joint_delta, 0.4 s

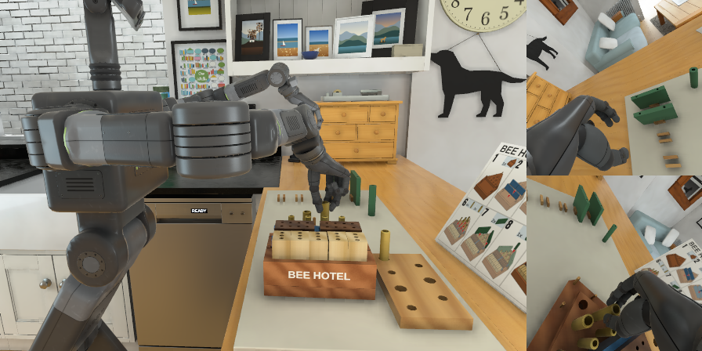R joints 93 28 -93 101 -109 56 -143, 485 4 141, 1 0 -100, 73 68 0, 12, tips 16 33 125, 22 59 126, 4 59 126, -10 40 66, -21 39 60. L joints 113 79 -94 96 74 -78 36, 470 498 265, 1 0 -100, -94 -34 0, 44, tips 15 -17 125, 24 -76 126, 6 -76 125, -10 -40 67, -21 -39 60. Torso joints 375. Base. Camera 408 -805 404, -8 97 -23, 100 7 -2

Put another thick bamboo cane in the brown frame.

R490500494501486492505488t501516495i499489496m500495498r501500500l500500500 L500500500500500500500499t500500500i499499500m500500500r500500500l499500500 B500500500
